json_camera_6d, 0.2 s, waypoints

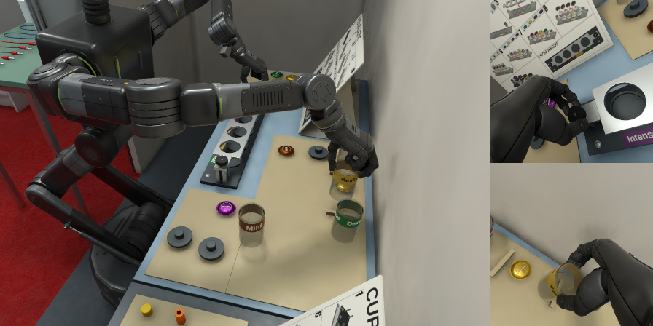R 240 13 809, 0 76 65, 97 15 -18, 48, tips 14 14 124, 23 77 125, 6 77 125, -10 43 55, -22 42 50. L 32 -252 1198, -1 76 65, -100 -4 4, 18, tips 26 -30 124, 27 -65 125, 5 -60 124, -10 -42 56, -22 -41 52. Base. Camera 660, 0 -76 -65
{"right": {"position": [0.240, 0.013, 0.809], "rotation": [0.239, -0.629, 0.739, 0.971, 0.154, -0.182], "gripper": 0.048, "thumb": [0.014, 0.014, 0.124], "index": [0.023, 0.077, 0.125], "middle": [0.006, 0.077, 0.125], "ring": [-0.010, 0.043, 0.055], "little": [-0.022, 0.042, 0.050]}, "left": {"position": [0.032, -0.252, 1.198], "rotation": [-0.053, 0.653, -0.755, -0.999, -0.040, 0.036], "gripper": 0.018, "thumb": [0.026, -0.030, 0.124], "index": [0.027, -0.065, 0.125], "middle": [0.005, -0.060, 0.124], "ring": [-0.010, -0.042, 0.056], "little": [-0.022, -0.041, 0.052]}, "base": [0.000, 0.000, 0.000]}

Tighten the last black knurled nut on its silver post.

{"right": {"position": [0.240, 0.014, 0.809], "rotation": [0.239, -0.631, 0.738, 0.971, 0.154, -0.182], "gripper": 0.034, "thumb": [0.018, 0.060, 0.110], "index": [0.021, 0.052, 0.119], "middle": [0.006, 0.054, 0.118], "ring": [-0.010, 0.042, 0.056], "little": [-0.022, 0.042, 0.050]}, "left": {"position": [0.032, -0.250, 1.194], "rotation": [-0.343, 0.608, -0.716, -0.939, -0.220, 0.263], "gripper": 0.002, "thumb": [0.015, -0.071, 0.103], "index": [0.021, -0.041, 0.116], "middle": [0.006, -0.047, 0.116], "ring": [-0.010, -0.043, 0.056], "little": [-0.021, -0.041, 0.051]}, "base": [0.000, 0.000, 0.000]}
